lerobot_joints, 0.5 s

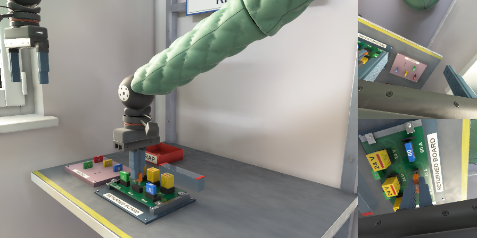R joints 94 46 -125 125 72 -62 6, 567 -181 73, 0 0 -100, -97 23 0, 8. L joints 143 14 -142 143 -70 34 -86, 441 58 311, 0 0 -100, 0 100 0, 110. Torso joints 793. Camera 27 -640 342, 84 52 -18, 53 -85 1
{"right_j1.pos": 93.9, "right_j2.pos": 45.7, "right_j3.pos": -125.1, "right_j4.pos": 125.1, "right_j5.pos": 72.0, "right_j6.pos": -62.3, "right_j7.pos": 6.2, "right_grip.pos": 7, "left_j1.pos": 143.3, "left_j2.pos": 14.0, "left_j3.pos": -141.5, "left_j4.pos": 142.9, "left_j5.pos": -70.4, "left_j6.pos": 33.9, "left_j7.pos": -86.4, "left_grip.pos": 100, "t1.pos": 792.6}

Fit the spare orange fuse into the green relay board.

{"right_j1.pos": 92.8, "right_j2.pos": 45.3, "right_j3.pos": -125.2, "right_j4.pos": 124.4, "right_j5.pos": 71.2, "right_j6.pos": -61.8, "right_j7.pos": 6.5, "right_grip.pos": 0, "left_j1.pos": 143.3, "left_j2.pos": 14.0, "left_j3.pos": -141.5, "left_j4.pos": 142.9, "left_j5.pos": -70.4, "left_j6.pos": 33.9, "left_j7.pos": -86.5, "left_grip.pos": 100, "t1.pos": 792.6}
